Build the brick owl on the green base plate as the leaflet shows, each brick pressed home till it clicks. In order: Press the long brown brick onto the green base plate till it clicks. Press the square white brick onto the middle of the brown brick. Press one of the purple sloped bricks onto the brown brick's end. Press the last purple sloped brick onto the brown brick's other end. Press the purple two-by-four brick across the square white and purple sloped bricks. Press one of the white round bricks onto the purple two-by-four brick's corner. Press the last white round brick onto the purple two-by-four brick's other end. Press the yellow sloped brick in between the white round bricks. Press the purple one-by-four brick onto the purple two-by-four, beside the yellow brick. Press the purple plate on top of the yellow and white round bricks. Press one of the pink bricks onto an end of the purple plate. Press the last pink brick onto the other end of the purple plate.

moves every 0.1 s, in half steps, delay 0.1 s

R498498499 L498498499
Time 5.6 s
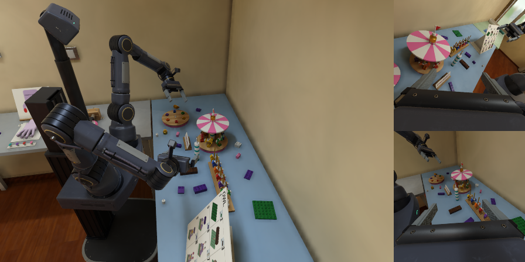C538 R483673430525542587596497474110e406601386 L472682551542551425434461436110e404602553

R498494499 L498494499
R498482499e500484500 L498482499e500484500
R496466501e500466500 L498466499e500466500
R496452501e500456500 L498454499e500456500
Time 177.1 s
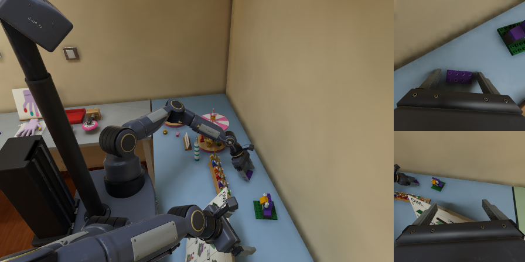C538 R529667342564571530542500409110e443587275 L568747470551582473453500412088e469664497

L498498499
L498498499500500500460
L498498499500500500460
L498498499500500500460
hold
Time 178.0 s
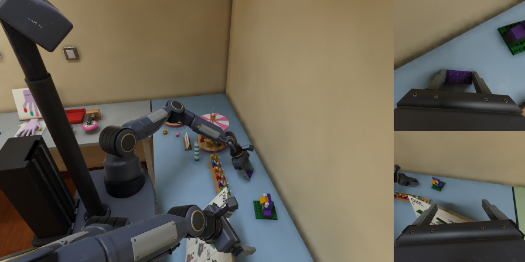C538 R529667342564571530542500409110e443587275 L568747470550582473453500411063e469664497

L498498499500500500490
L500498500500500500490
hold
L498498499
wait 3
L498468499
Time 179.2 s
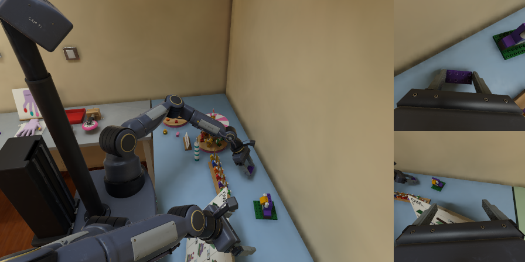C538 R529667342564571530542500409110e443587275 L568737469551582475456500410063e468656499

L513430422500480500500
L515450407500480500500
L517466398500478500500
L519478395500478500500
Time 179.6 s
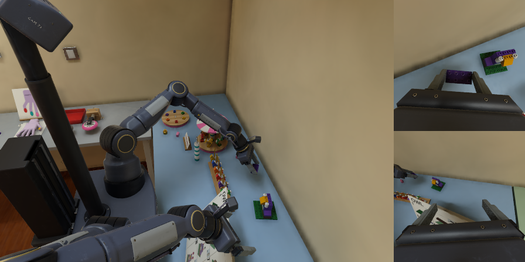C538 R529667342564571530542500409110e444587276 L571721454554582482469500405063e476635491

L518486392500478500500
L518490392500478500500
L518492397500478500500
L517492406498480499500
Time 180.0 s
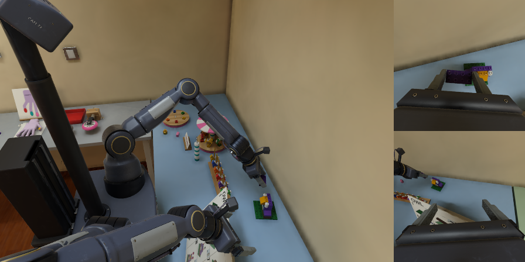C538 R529667342564571530542500409110e443587276 L575718432556582491484501401063e488624472

L512496424498484499500
L506514454
L501532484500496500500
L498532499
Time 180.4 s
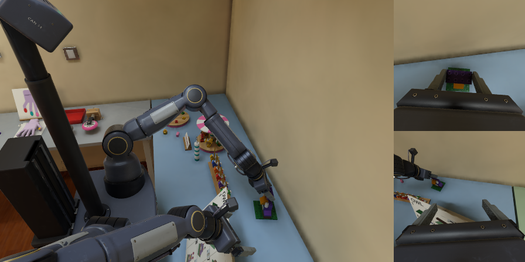C538 R529667342564571530542500409110e443587276 L578719416557582497495500400063e495625459

L497520501
L496510502
L498504503
hold
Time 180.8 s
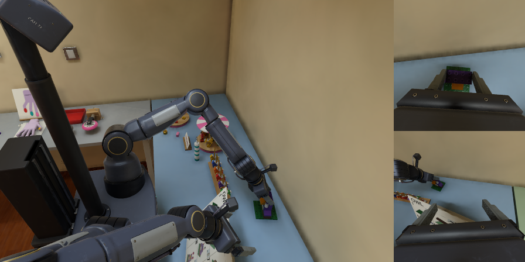C538 R529667342564571530542500409110e443587275 L578724416557582497495500400063e497628458

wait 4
L497498501
L496498502
hold
hold
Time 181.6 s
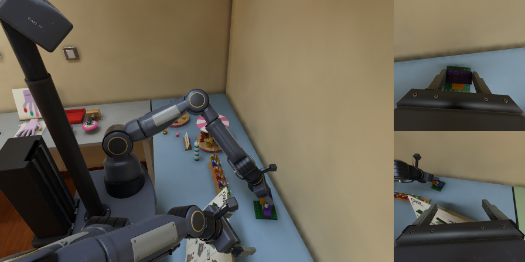C538 R529667342564571530542500409110e443587275 L578724416557582498495500400063e497628458

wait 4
L498502499
L498506499
L498506499
L497504501
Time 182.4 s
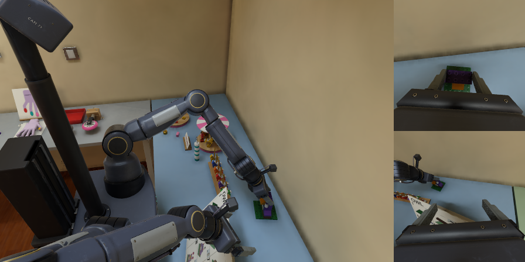C538 R529667342564571530542500409110e443587275 L578725416557582498495500400063e497629458

L497502501
L497504501
L497506501
L497510501
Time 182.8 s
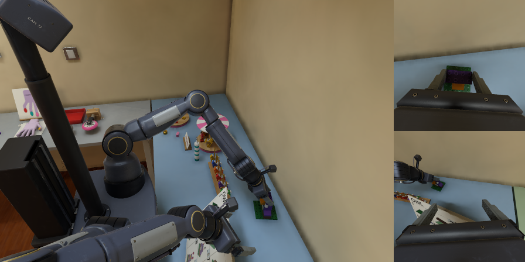C538 R529667342564571530542500409110e443587275 L578725416557582497495500400063e497629458

L496514502501500503500
L494518501
hold
hold
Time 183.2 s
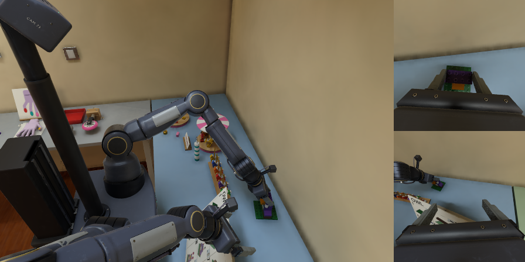C538 R529667342564571530542500409110e444587276 L578726416558582497496500400063e498630458

hold
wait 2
L494522501
L493526503499500504500
hold
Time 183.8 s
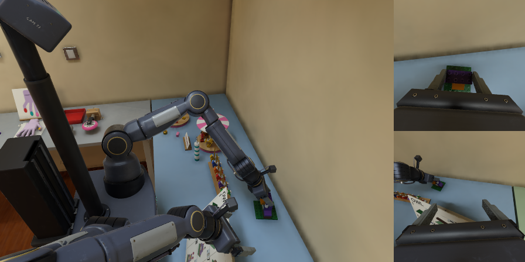C538 R529667342564571530542500409110e444587276 L578727416557582497495500400063e498630458

hold
hold
L496514502
L497508501499500502500
L497504501
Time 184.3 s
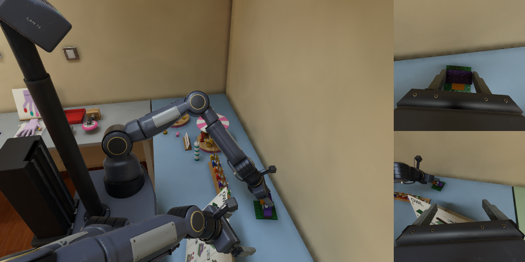C538 R529667342564571530542500409110e444587276 L578727416557582497495500400063e498630458

L497500501500500500513
hold
hold
hold
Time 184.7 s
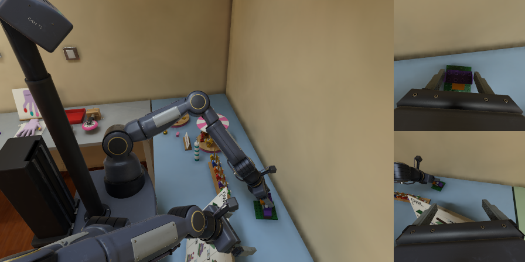C538 R529667342564571530542500409110e444587275 L578727416557582497496500400076e498630458

hold
hold
L499466502
L497440512500496500500
L489438550500484500500e474458528
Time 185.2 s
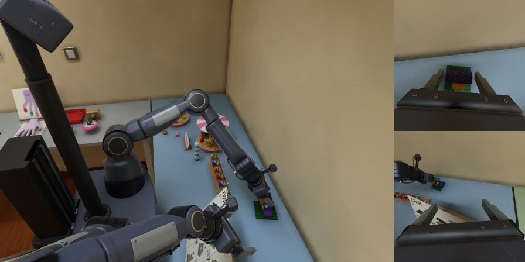C538 R529667342564571530542500409110e443587275 L578723416557582497496500400076e497629458

L478462591500472500464e468468541
L475480615500466500500
L472490618500466500500
L473492621500464500500
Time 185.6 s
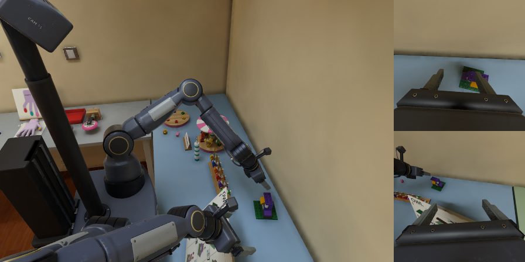C538 R529667342564571530542500409110e443587275 L574716435557582509515500401076e491621465

L470496622500464500500
L471498620500464500500
L471498620500466500500
L471502620500466500500
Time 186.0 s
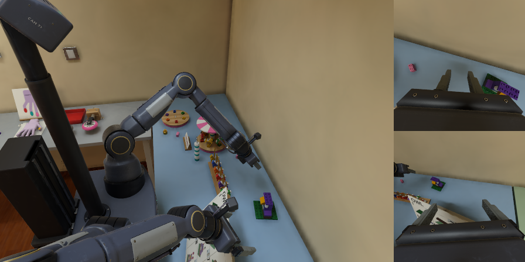C538 R529667342564571530542500409110e443587275 L569715460553582522540500408040e484617473

L470504619500466500500
L470512614502466501500
L472516616502464501500
L474530609500466500500
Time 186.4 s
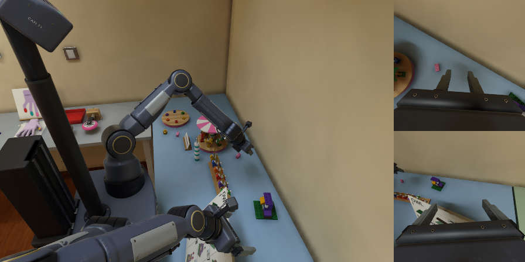C538 R529667342564571530542500409110e443587275 L563717484545582535561500421040e479617479

L472544604501466498500e499542528
L479558575501470498500
L484566549500474500500
L492562523500484500500
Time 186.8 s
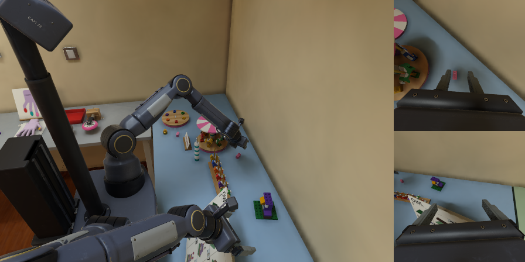C538 R529667342564571530542500409110e444587276 L558727504536582544578499437040e479625484

L496550507
L498528499
L498508499
L498498499
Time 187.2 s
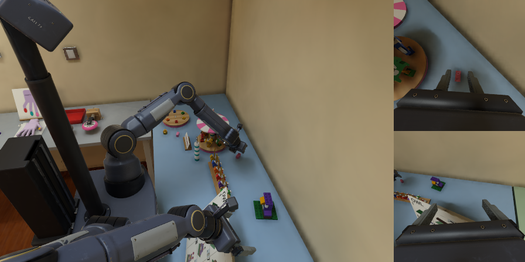C538 R529667342564571530542500409110e444587276 L558736506534582546581500441040e482633484

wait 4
L499498497
hold
hold
hold
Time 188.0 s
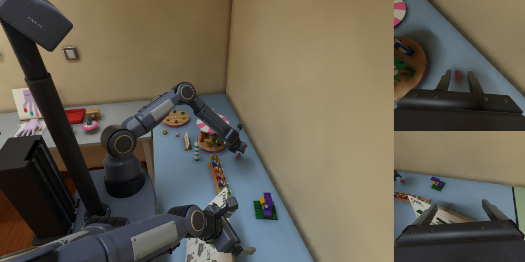C538 R529667342564571530542500409110e444587276 L558736505534582546581500441040e482633484

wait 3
L498514503
L497530505
L497540505
L499536502
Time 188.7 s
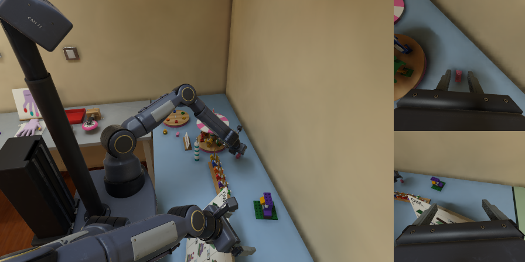C538 R529667342564571530542500409110e444587276 L557740506534582546581500441040e483635484

L500528500
L500518500
L497508501
hold
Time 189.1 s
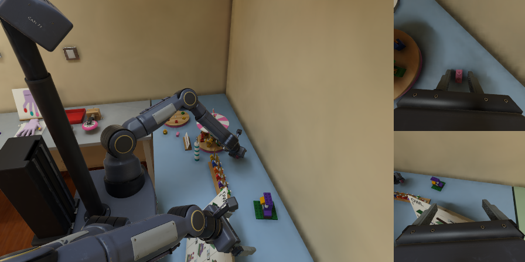C538 R529667342564571530542500409110e444587276 L558746506534582546581500441040e484640484

hold
L498498499502500501460
hold
hold
hold
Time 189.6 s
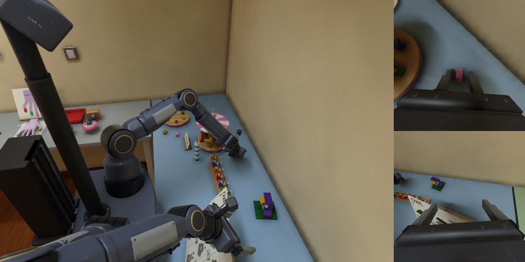C538 R529667342564571530542500409110e444587276 L558746506533582547581500441039e484641484

hold
hold
hold
hold
L498470499
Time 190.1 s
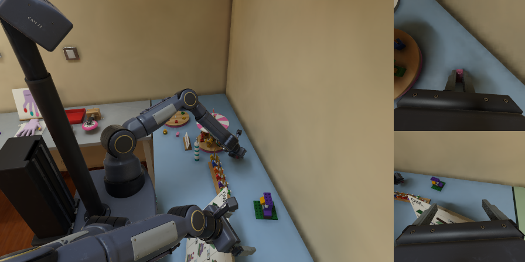C538 R529667342564571530542500409110e444587276 L558746506533582547581501441015e484641484

L502440494500502500500
L506426468498514499500
L513432437500524500500
L518442411500530500500
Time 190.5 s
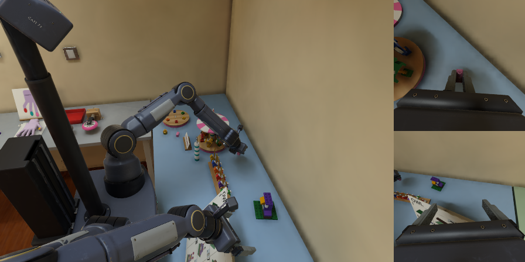C538 R529667342564571530542500409110e444587276 L558735502537582544577500436015e482633484

L521454399500530500500
L522466394500532500500
L523472393500532500500
L521476392500532500500
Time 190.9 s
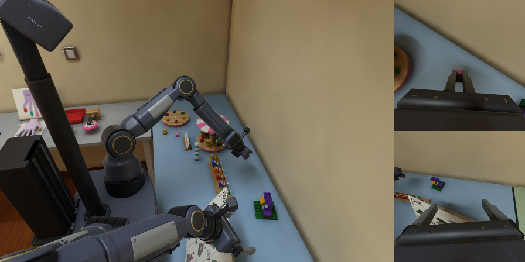C538 R529667342564571530542500409110e444587276 L563726481545582535561500421015e483624479

L520478389500532500500
L520480389500532500500
L520482389498530499500
L520482389498530499500
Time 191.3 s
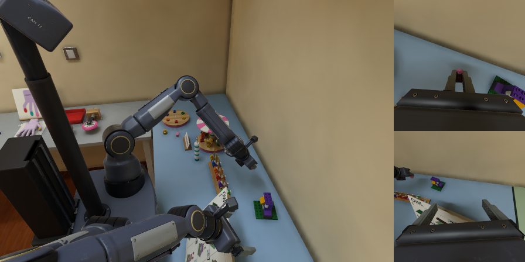C538 R529667342564571530542500409110e444587276 L568722458552582524541501409015e486621473

L520482389498532499500
L520480389500532500500
L520482393500530500500
L519482391500530500500
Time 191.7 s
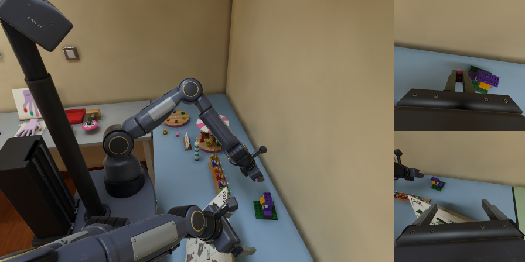C538 R529667342564571530542500409110e444587276 L573718435556582512520500402015e490620465

L519482395500530500500e522514467
L517484406500528500500
L514490421498522499500
L505512453498514499500
